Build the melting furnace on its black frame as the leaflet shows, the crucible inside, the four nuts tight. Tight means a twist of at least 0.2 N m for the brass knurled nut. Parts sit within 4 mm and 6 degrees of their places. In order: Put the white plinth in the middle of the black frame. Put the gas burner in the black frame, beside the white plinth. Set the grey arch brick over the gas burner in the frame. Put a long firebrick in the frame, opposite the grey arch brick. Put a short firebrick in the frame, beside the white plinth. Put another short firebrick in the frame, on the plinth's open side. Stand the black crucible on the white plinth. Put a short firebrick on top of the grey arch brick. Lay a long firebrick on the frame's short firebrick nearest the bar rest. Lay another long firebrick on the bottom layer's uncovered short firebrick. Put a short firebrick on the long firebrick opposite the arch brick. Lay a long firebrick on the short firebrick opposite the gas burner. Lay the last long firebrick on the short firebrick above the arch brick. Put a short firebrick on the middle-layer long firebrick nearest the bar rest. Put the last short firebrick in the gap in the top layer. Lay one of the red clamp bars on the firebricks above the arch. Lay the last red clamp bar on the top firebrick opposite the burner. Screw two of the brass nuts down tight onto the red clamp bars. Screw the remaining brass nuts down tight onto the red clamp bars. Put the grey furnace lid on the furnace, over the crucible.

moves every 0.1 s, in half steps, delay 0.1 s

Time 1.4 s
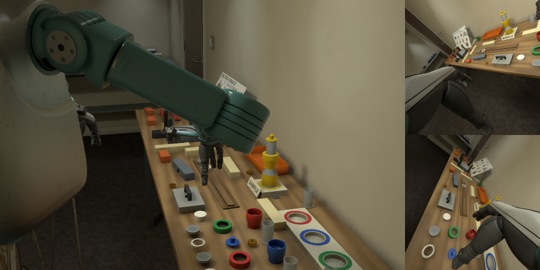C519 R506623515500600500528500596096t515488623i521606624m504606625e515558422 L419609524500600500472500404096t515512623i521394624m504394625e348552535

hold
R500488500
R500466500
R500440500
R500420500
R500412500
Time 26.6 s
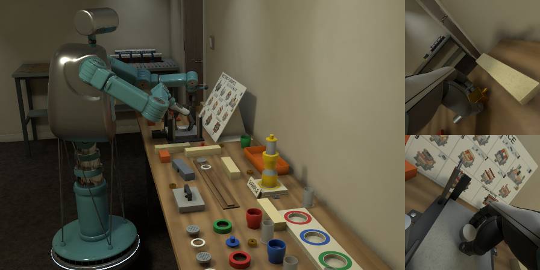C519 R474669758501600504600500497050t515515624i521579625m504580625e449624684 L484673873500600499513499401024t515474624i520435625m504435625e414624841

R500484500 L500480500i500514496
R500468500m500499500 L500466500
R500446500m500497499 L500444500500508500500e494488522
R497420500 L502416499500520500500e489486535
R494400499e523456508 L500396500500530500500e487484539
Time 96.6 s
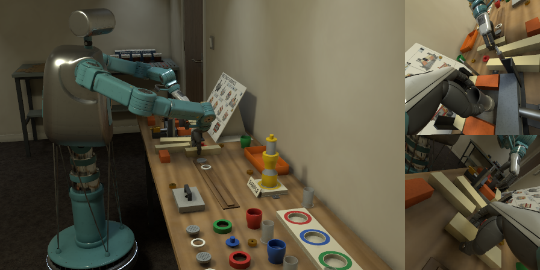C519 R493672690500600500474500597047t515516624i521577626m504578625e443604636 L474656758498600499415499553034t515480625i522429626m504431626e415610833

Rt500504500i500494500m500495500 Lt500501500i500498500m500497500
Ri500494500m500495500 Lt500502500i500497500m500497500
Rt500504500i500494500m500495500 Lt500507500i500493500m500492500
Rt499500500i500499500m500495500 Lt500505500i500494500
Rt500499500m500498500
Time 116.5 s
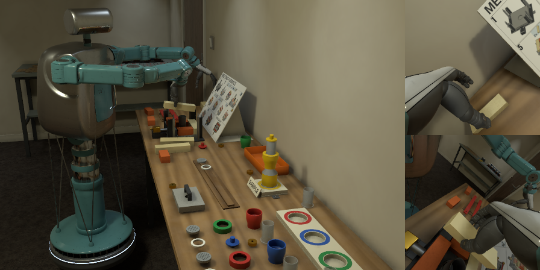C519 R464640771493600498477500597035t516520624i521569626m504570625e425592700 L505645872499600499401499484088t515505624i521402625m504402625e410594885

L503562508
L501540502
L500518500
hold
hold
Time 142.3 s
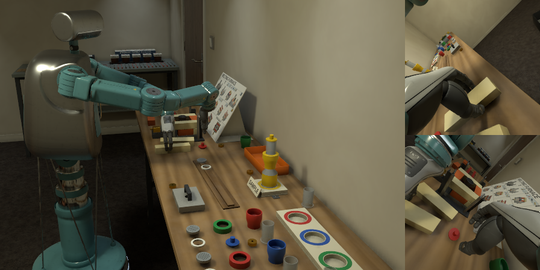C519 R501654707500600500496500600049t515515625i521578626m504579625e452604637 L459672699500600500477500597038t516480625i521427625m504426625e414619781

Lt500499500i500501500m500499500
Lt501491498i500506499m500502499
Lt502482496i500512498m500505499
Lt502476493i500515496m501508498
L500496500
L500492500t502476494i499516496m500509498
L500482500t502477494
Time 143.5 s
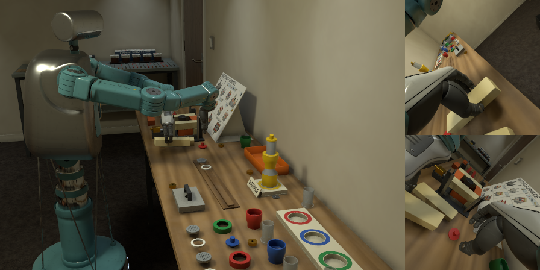C519 R501654707500600500496500600049t515515625i521578626m504579625e452604637 L459658699500600499472501596034t516478624i521428625m504428625e416611784

L501390502500474503500e513442511
L502388503498472501500e511440509
L507394513500468500500e507440510
L513402525501464502500e502442513
L525418541500464503500e497450520
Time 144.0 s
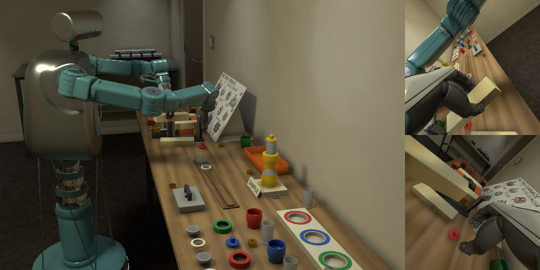C519 R501654707500600500496500600049t515515625i521578626m504579625e452604637 L460630701499600499447500585034t516478624i521428625m504428625e418595787

L534440557498464501500
L540466572498462501500
L545484583498462501500
L548496586498462501500
L548500584500462500500
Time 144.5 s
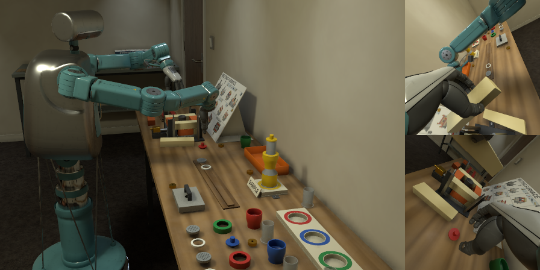C519 R501654707500600500496500600049t515515625i521578626m504579625e452604637 L470618719498600497422500562034t516478624i521428625m504428625e414590796

L546502580500462500500
L544500577500462500500
L541500574500462500500
L538502569498462501500
L534508564498462501500e491494511
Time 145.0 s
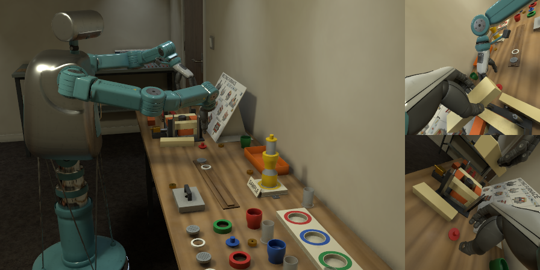C519 R501654707500600500496500600049t515515625i521578626m504579625e452604637 L481619739498600495405500532034t516478624i521428625m504428625e410590801

L532518558500462500500e493496510
L527530547500462500500
L521546539500462500500
L516556528500464500500
L510564520499468498500
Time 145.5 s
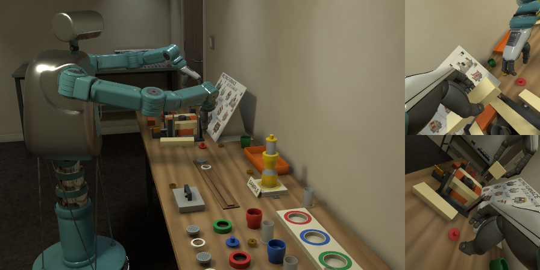C519 R501654707500600500496500600049t515515625i521578626m504579625e452604637 L488627753500600493400499497034t516478624i521428625m504428625e409593802

L505562511499472498500
L502554503500478500500
L499536498500486500500
L499516498
Lt501477494m501509497
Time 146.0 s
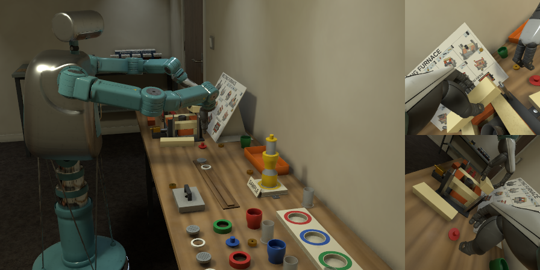C519 R501654707500600500496500600049t515515625i521578626m504579625e452604637 L490640754501600493403500477034t516478624i521428625m504428625e409599801

hold
hold
hold
L500496500507502503500
L498496501512504503500
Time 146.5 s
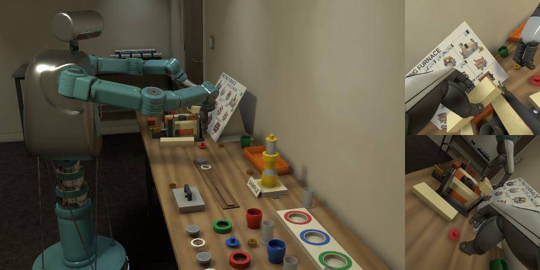C519 R501654707500600500496500600049t515515625i521578626m504579625e452604637 L490640755501600493403500477034t516478624i521429625m504428625e410599801

L499504498511502505500
L498514501507502503500
L500516503
L499512506503500500500
L500510503506500501500
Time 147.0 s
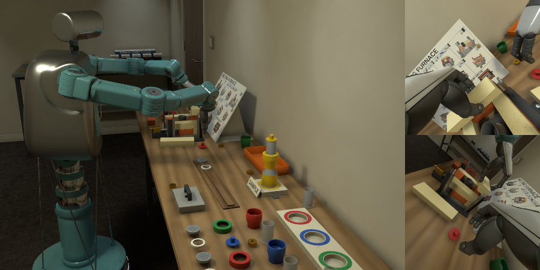C519 R501654707500600500496500600049t515515625i521578626m504579625e452604637 L489642755499600500402499479034t516478624i521429625m504428625e411599800

L500512500508500501500
L502516499510500503500
L503520498508500501500
L504524499
L503522500e502502496
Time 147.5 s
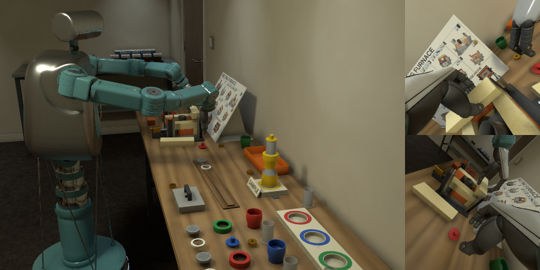C519 R501654707500600500496500600049t515515625i521578626m504579625e452604637 L490647755498600507402499479034t516478624i521429625m504428625e412600797

L501514502
hold
hold
hold
Rt500497500i500504500m500504500 Lt500488498i500508499m500505499
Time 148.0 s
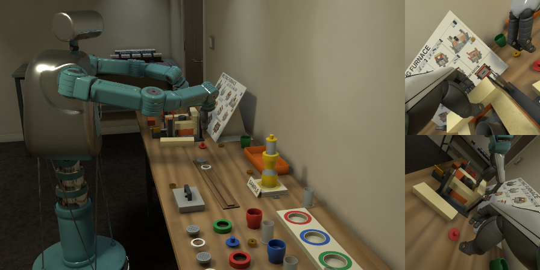C519 R501654707500600500496500600049t515515625i521578626m504579625e452604637 L490649755498600506402499479034t516478624i521429625m504428625e412600797

Lt501500500i500501500m500501500
Rt500497500 Lt500501500i500499500m500499500
Lt500501500i500498500m500498500
L500500500t500501500i500498500m500497500
Lt500502500i500497500m500497500
Lt499509500i500492500m500492500
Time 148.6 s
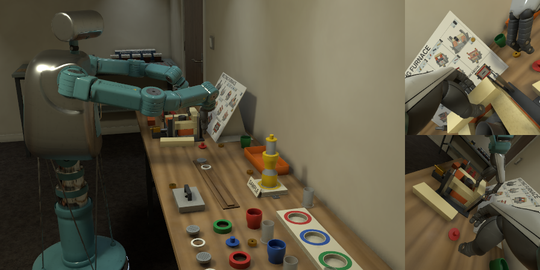C519 R501654707500600500496500600056t515512625i521582626m504582625e452604637 L490649755498600507402499479040t516481625i521426625m504426626e412600797

Li500492500
Lt499506500
hold
hold
hold
R491500504 L500488500
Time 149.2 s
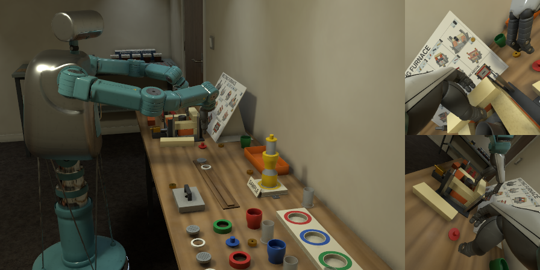C519 R501654707500600500496500600056t515512625i521582626m504582625e452604637 L490649755498600507402499479055t515489625i521418625m504418626e412600797

R473502514 L500464500
R453504524 L485450513500498500500
R436506534 L457452536
R428506540e496506481 L433462558498496501500
R428506540e498502487 L420472570498496501500
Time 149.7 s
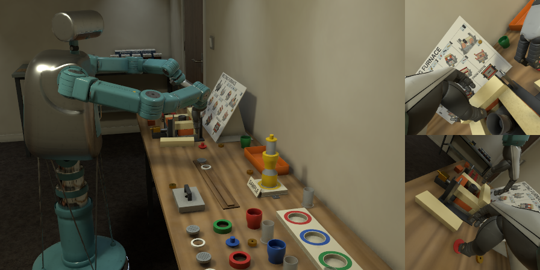C519 R489655714500600499496501600056t515512625i521582626m504582625e451606632 L482639762498600506402499478055t515489625i521418625m504418626e407596805

R437504533e499502491 L414478572498496501500
R453504524e498506497 L412482573498496501500
R472502516e499502498 L412482573498496501500
R486500508 L411480575498494501500
L414482575
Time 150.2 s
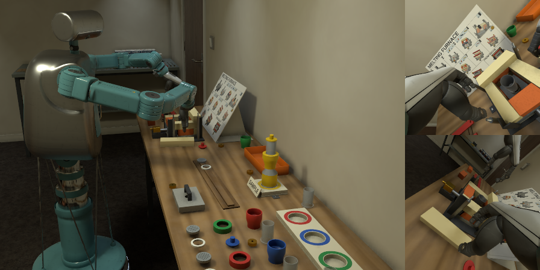C519 R478656720500600500496500600056t515512625i521582626m504582625e451607632 L459634781498600505403500474055t515489625i521418625m504418626e384593823

L415484577498496501500
L417488580498496501500
L421496585498494501500
L430508590
L438518595497496500500
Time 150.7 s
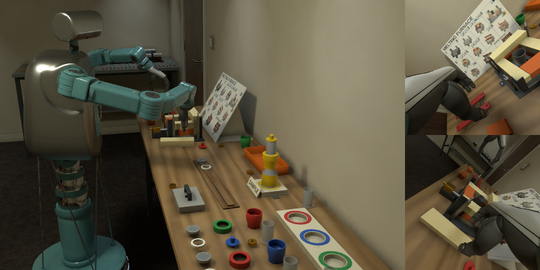C519 R478655720500600500496500600056t515512625i521582626m504582625e451607632 L438632803498600503404499470055t515489625i521418625m504418626e353590831

L448528599499494498500
L458536599499494498500
L466544599500494500500
L470548601498494501500
L470548601
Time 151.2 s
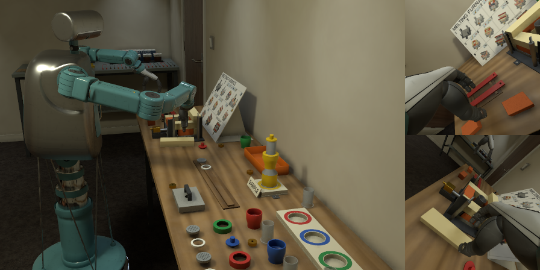C519 R478656720500600500496500600056t515512625i521582626m504582625e451607631 L427642829499600502406499466055t515489625i521418625m504418626e333586829

L470548601499496498500
L472546597499494498500
L473544589e494506499
L478536575500496500500
L485528558
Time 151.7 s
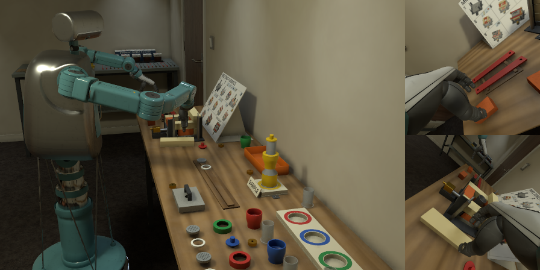C519 R478656720500600500496500600056t515512625i521582626m504582625e452607631 L420653853499600500407499462055t515489625i521418625m504418626e329586829

L490516537
L495508516
hold
hold
L500500497
hold
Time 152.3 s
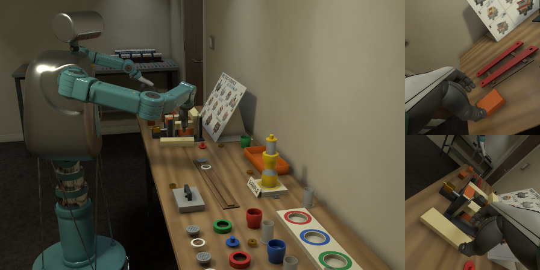C519 R478656720500600500496500600056t515512625i521582626m504582625e452607631 L419656858499600500408499462055t515489625i521418625m504418626e330586829

hold
hold
R501518504503498500500 L502518499499500498500
R499538508 L503538498
R497556510500498500500 L505556496
R497560507500498500500 L503562498
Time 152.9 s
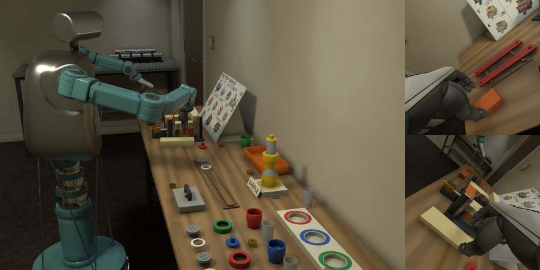C519 R478661721500600501495499600056t515512625i521582626m504582625e451611633 L419661857500600500407500462055t515489625i521418625m504418626e332588829

R498558504e489522513 L502558499
R500546500 L502548499
R500526500 L500528500500500497500
hold
hold
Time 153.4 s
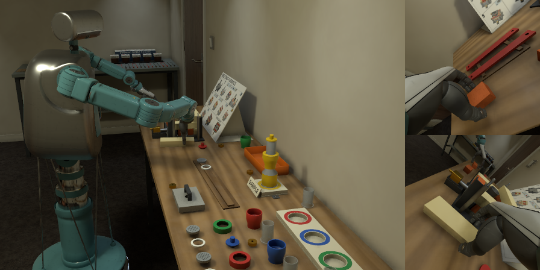C519 R477672722500600501494499600056t515512625i521582626m504582625e449615635 L419673857501600500408501462055t515489625i521418625m504418626e336590830

hold
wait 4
Rt500506500i500495500m500495500 Lt500494500i500505500m500505500
hold
Ri500495500 Li500505500m500505500
Rt500504500i500494500m500495500 Lt500495500i500505500m500506500
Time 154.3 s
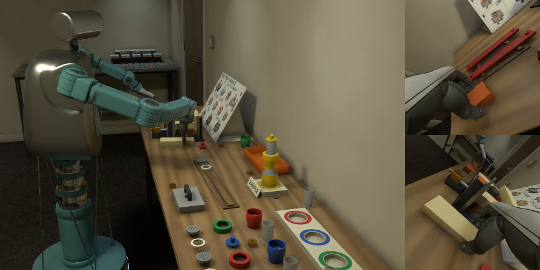C519 R477672722500600501494499600046t515517625i521578626m504578625e449615635 L419672857501600500408501462046t515484625i521423625m504423626e336590830

Rt500504500i500494500 Lt500495500i500505500m500506500
Rt500504500i500494500m500495501 Li500505500m500506500
Rt500499500i500494500m500495501 Lt500495500i500505500m500506500
Ri500499500m500495500 Lt500500499i500505500m500500499
Rm500494500 Lt500494499i500503499m500502499
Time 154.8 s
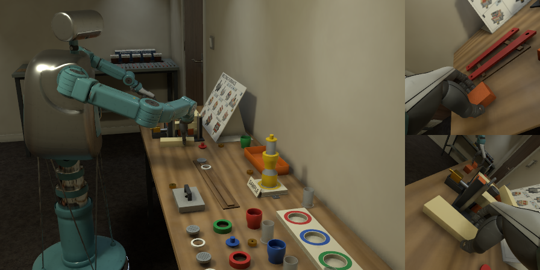C519 R477672722500600501494499600039t515517625i521571626m504571626e449615635 L419672857501600500408501462037t515481625i521429626m504429626e336590830

Rt500502499i500498499m500499499 Lt501485497i500507498m500505498
Rt500511498i500492498m500497499 Lt502476494i499512497m500508498
Rt501521496i499487497m501495498 Lt502475493i499514496m500509497
Rt502526494i499484496m501492497 Lt502475493i499515496
Ri499484496
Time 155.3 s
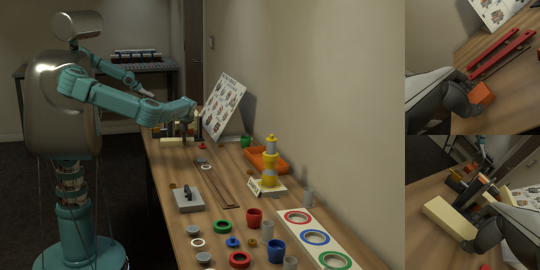C519 R477672722500600501494499600036t515519624i521569625m504570625e449615635 L419672857501600500408501462034t516478624i521429625m504429625e336590830

R500498500m500491497 L503496500
R500492500 L502492499
R501482502 L502482499
R501468502 L502468499500502500500
R500446500 L509456491500510500500
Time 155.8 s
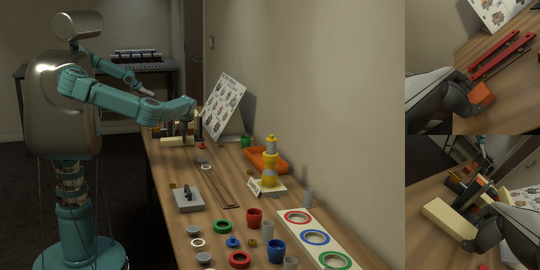C519 R478669722500600501494499600035t515520624i521569625m504570625e449613635 L420669857501600500407501462034t516478624i521429625m504429625e335589830

R500418500 L518448477500522500500
R500398500 L527450466500532500500
R500390500e515444494 L533456464500538500500
R500388500e513440498 L533462461498540501500t501476493
R500388500e510440500 L533464461498538501500
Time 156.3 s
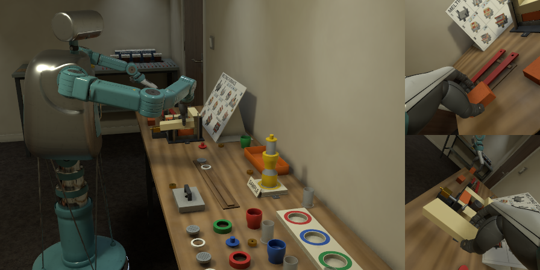C519 R478643722500600501494499600035t515520624i521569625m504570625e453601633 L427657848500600499401500490034t516478624i521429625m504429625e336588830

R496400505500506500500 L532462462500538500500
R494422512501516502500 L533464461500538500500
R490452520500526503500 L535468463500538500500
R486480522500534503500 L535470463500538500500
R485496523501538502500 L532474462500540500500
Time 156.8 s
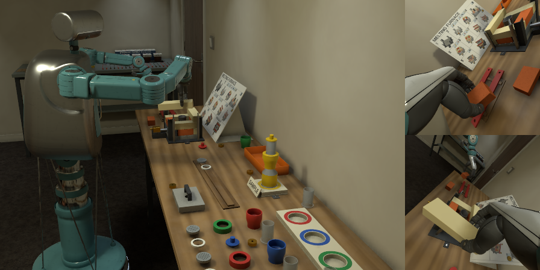C519 R475626725499600501511500599035t515520624i521569625m504570625e454591634 L436648838500600499403500524034t515478624i521429625m504429625e344590831

R486500525501540502500 L532476462500538500500e547502503
R486498525501540502500 L533478461500538500500
R484498526501538502500 L535480463500538500500
R483500525501538502500 L532486462500538500500
R484498526502538503500 L533486461500538500500
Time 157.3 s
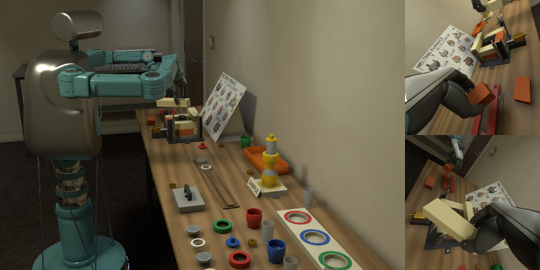C519 R471626732499600502545499589035t515520624i521569625m504570625e454588637 L444643828500600500418500557034t515478624i521429625m504429625e356591831

R485498523502538503500e500484527 L533488461500538500500
R485500523501538502500 L533490461500538500500
R485500523501540502500 L532494462500538500500
R486498525501540502500 L532496462500538500500
R486498525501538502500 L533496461500538500500t500477494
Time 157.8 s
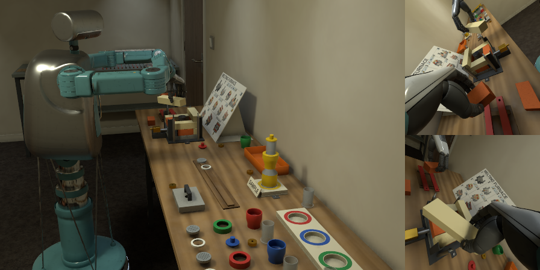C519 R467626738498600503574499568035t515520624i521569625m504570625e454585646 L453640818500600500443500582034t515478624i521429625m504429625e372593828

R486498525501538502500 L533496461500538500500
R485500523501540502500 L530498463500536500500
R483500525503538500500 L528498467500534500500e560494471
R483500525503538500500 L524498472500528500500
R485502523503538500500e484492553 L518498477500522500500
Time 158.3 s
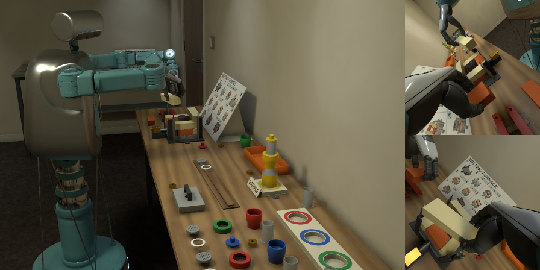C519 R464626745498600506592499538035t515520624i521569625m504570625e451584659 L461640809500600499471501596034t514478624i521429625m504429625e388593821

R487524519501532502500e486504545 L511500485503514500500
R492554513501518502500e492524526
R496570505501508502500i500483495m500492498e497536512 L502500499500500500500
R498560501
R498538501
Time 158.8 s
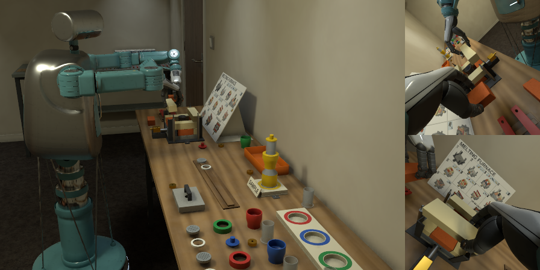C519 R462639748498600507597500523035t515519624i522569625m504570625e449589666 L462640807500600500477500597034t514478624i521429625m504429625e392593819

R500516500
hold
hold
Lt502476493
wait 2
R502500499505502506500
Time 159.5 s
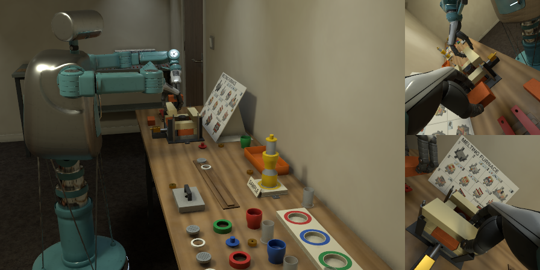C519 R462641748498600507597500523035t515519624i522569625m504570625e449591666 L462640807500600500477500597034t514478624i521429625m504429625e392593819

R506502498507504513500
R506506498507504513500
R504510499505502511500
R500516497
R501518494
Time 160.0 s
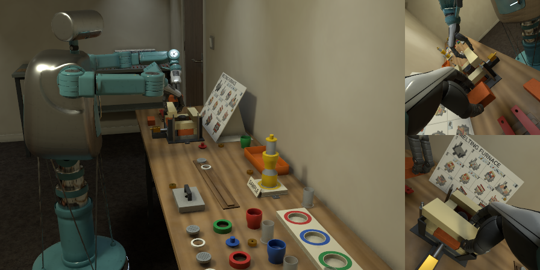C519 R462643748489599511597508521035t515519624i522569625m504570625e450594663 L462640807500600500477500597034t514478624i521429625m504429625e392593819

R499514496497500500500
R499508498494500499500
R498510501490500497500
R498516501490500497500
R497520502 Lt503477494
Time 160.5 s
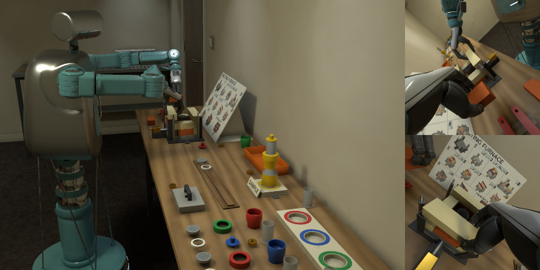C519 R462647747491599506598508520035t515519624i522569625m504570625e449595666 L462640807500600500477500597034t514478624i521429625m504429625e392593819

R496522501
R496514501
hold
hold
R500500500
